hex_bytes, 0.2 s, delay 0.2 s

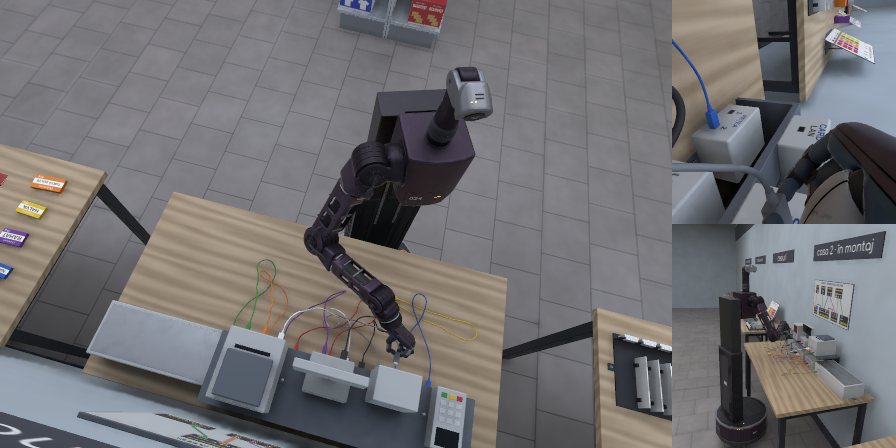R 254 1215 151, -18 70 -69, 97 0 -25, 6, tips 16 24 92, 15 49 94, 5 38 53, -8 34 48, -18 34 43. Base. Camera 2210, 5 90 43, 100 -6 0

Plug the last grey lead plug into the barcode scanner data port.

8197FD8AF80581D7E6FFF800800800800800800800800800800800800800800800800800800
